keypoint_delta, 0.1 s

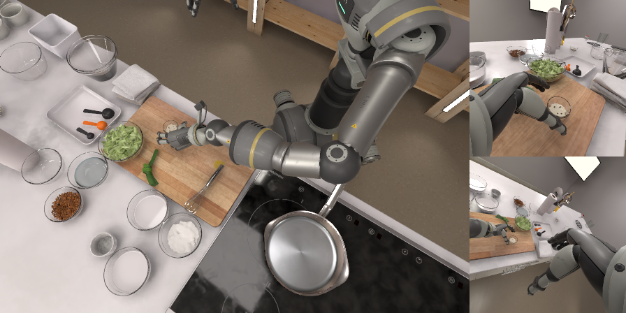R -47 418 555, 0 100 0, -98 0 -20, 81, tips 13 -10 103, 18 89 104, 3 90 105, -11 90 102, -24 88 86. L -200 728 409, -38 67 64, 86 0 51, 76, tips 13 6 104, 20 -81 106, 5 -84 105, -8 -34 55, -18 -33 50. Camera 788, 0 92 40, 100 0 0

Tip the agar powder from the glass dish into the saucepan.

L495514509493500497506500504t500496500i500504500m500505500r500500500l501500501
